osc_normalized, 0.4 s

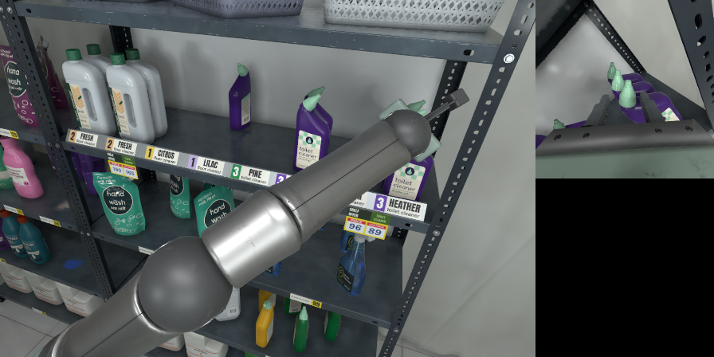R 556 -483 969, 94 -16 -29, -31 -77 -55, 51. Base. Camera -143 -398 1240, 80 26 -54, 33 -94 3

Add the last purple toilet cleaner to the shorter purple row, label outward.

[-0.072, 0.268, 0.098, -0.121, 0.019, 0.087, -0.12, 0.000, 0.000, 0.000]
